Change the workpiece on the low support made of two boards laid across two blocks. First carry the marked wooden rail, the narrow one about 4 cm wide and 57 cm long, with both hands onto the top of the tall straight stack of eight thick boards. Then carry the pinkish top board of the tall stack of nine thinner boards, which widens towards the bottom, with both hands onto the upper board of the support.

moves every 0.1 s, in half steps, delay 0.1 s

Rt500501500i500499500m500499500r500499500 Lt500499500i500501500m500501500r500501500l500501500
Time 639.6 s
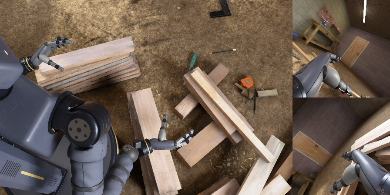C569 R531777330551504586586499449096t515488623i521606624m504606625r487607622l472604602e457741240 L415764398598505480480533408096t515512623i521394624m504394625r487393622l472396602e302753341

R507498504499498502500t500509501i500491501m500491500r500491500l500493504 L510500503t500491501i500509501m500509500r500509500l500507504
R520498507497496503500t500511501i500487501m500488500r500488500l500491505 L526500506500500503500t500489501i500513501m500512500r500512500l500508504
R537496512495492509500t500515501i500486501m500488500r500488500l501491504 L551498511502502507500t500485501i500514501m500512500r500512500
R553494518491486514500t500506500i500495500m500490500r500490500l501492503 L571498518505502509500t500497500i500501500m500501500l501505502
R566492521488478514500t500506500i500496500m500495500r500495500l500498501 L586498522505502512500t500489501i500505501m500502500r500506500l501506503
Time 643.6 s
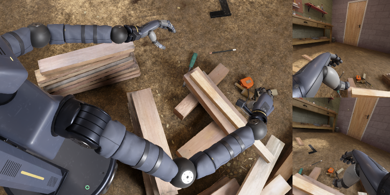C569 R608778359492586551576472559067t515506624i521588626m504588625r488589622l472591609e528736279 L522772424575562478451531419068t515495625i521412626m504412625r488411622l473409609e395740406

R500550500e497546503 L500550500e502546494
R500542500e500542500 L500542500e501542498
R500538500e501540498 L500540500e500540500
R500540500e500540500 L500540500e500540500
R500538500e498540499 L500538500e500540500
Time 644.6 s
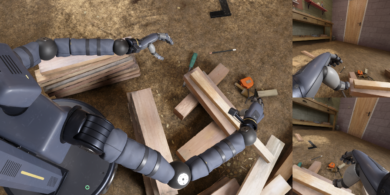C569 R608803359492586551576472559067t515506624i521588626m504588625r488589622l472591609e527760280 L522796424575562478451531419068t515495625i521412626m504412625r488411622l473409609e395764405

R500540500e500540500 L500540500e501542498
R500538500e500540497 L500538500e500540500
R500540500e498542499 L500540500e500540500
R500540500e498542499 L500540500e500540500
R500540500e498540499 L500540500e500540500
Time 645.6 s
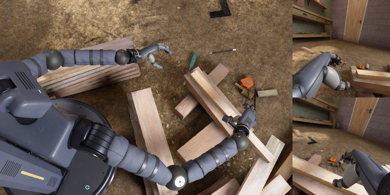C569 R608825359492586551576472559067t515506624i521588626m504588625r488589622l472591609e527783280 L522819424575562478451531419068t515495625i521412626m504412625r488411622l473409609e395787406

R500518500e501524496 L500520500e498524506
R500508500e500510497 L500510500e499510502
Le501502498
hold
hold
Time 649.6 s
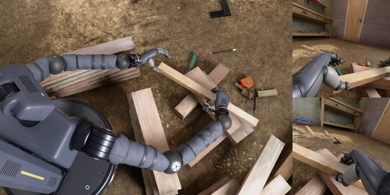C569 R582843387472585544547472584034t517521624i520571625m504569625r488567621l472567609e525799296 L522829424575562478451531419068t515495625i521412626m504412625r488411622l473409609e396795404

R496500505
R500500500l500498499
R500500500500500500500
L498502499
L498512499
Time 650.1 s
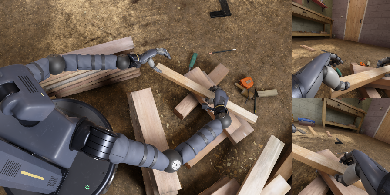C569 R581843389472586543545472585034t516521624i521571625m504569625r488567622l473567609e525799298 L522829424575562478451531419068t515495625i521412626m504412625r488411622l473409609e396795404

R500500500500502500500 L500524500e505508491
L500538497500498500500e510512482
R498500499501502498500 L498546496e510520472
L500542497e510522469
R500500500500502500500 L498532499t500497500i500503500m500504500r500504500l500505501e509518476
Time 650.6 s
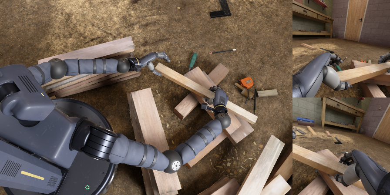C569 R581843388472586544546472584034t516521624i521571625m504569625r488567622l473567609e525799297 L522839424575562479451531418068t515495625i521412626m504412625r488411622l473409609e398798399

L500522497t500496500m500505500r500505500l500506501e507512482
Rt498532489 L500514500i500503500m500505500r500505500l500505500e505508488
L500508500t500496500i500504500m500505500r500505500l500504500e502504494
Lt500497500m500505500r500505500l500503500e501500498
Lt500496500i500504500m500505500r500505500l500504500
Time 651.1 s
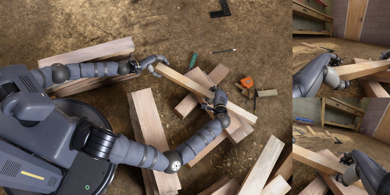C569 R581843388472586544547473584034t516521624i521571625m504569625r488567622l473567609e525799296 L522843423575562479451531418058t515490625i521417626m504418625r488417622l473417609e399801395

Lt500496500i500504500m500505500r500505500l500504500
Lt500496500i500505500m500505500r500505500
Lt500496500i500505500m500505500r500505500l500504500
Lt500496500i500505500m500505500r500505500
Lt500496500i500506500m500505500r500505500l500504500
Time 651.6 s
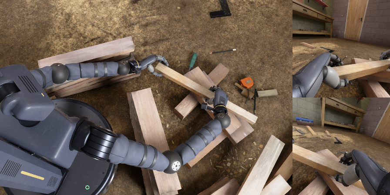C569 R581843388472586544547472584034t516521624i521571625m504569625r488567622l473567609e525799297 L522843423575562479451531418045t515485625i521423626m504426625r488425622l473423609e399801395

Lt500495500i500506500m500505500r500505500l500504500
Lt500499500i500502500m500501500r500505500l500504500
Lt501487498i500506499m500503499r500504500l500505500
Lt502474494i500512497m500506498
Lt503466490i499517495m500509497r500505499
Lt502468490
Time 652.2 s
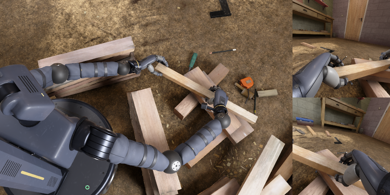C569 R581843388472586544547472584034t516521624i521571625m504569625r488568622l473568609e525799297 L522843423575562479451531418039t516482625i521428626m504428626r488431622l473430609e399801395

Lt503467490i499515497m501514496r501507498l500503500
R500494500 L499496502i499515496
R500486500e497488500 L500488500l500502500e500486500
R500474500e499476502 L500476500t503467489l500502500e503472497
R502460501e499464502 L500464500e501464498
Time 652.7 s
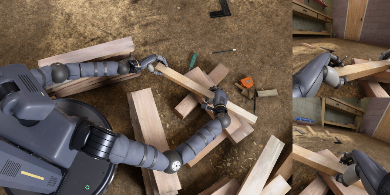C569 R580842388472586543547473584034t516521624i521571625m504569625r488567622l472568609e525798297 L522841423575562479451531419035t515480625i521431625m504429626r488431622l473432610e399800395

R500450500e501460496 L500458500e500460503
R501444498e502456494 L500450500e496456507
R501444498e502456494 L500448500499500502500e496454507
R500452500501500498500e500458497 L500456500e499456504
R500458500e498460499 L500460500e500458500
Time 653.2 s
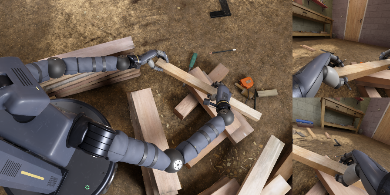C569 R581829388472586544547473584034t516521624i521571625m504569625r488567622l472568609e525787296 L522829423575562478451531419035t515480624i521431625m504429626r488431622l472432610e399789396

R500458500e500460500 L500460500i499514496l501502499e500460500
R500454500e501460498 L500458500e500458503
R500456500e500460500 L500460500e500460503
R500456500e498462499 L500460500e500458503
R500458500e498462499 L498462499l500501500e500460500
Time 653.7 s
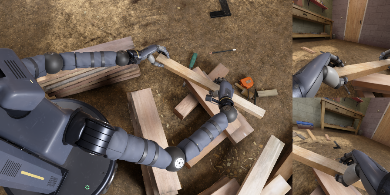C569 R581818389472586544547472584034t515521624i521571625m504569625r488567622l472568609e525776296 L522818423575562478451531419035t516480625i522432625m504429626r488431622l473432609e399778396

R498456499e500460497 L500458500e499458502
R498456499e500460497 L500460500e502458501
R500456500e500460500 L500460500e500458503
R500458500e500462500 L500462500e502458501
R500458500e500462500 L500460500e502458501
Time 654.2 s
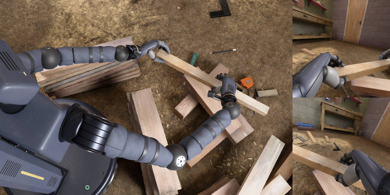C569 R581807389472586544547472584034t515521624i521571625m504569625r488567622l472568609e525765296 L522807423575562478451531419035t516480624i522431625m504429626r488431622l473432609e399767396

R501456498e500460500 L500460500e502458501
R500456500e500460500 L500460500e500458500
R500456500e500460497 L498460499e500458503
R498456499e500460497 L498460499e500458503
R498456499e498460499 L500458500e502458501
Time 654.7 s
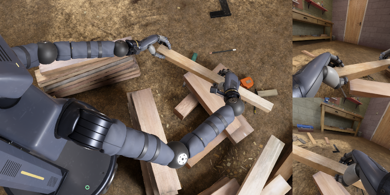C569 R581796389472586544547472584034t515521624i521571625m504569625r488567622l472568609e525754296 L522796423575562478451531419035t516480625i522431625m504429626r488431622l473432609e399756396

R500456500e500460500 L500458500e502458501
R500458500e500460500 L500462500e503458500
R500464500e499462502 L500468500e504460495
R500474500e497470503 L500476500e505468491
R500482500e497484503 L500486500e504482495
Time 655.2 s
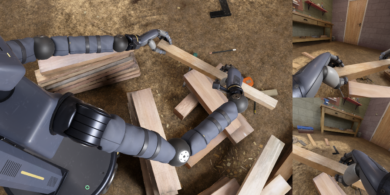C569 R581786389472586544547472584034t515521624i521571625m504569625r488567622l472568609e525743296 L522786423575562478451531419035t516480625i522431625m504429626r488431622l473432609e399745396

Re500496500 Le502492501
hold
hold
hold
hold
R488498487501502498500 L491500492499502502500
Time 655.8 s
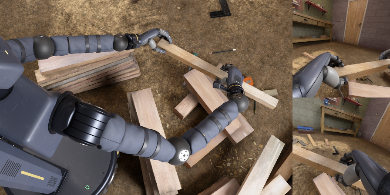C569 R581785389472586544547472584034t515521624i521571625m504569625r488567622l472568609e525741297 L522785423575562478451531419035t516480625i522431625m504429626r488431622l473432609e399743395

R473500470501506498500 L482502485499504502500
R456504453501510498500 L471506478502510501500
R442506441501514498500 L462508473500514500500
R432510432501520498500 L461512472499518502500
R427508425501522498500 L461512472499522502500
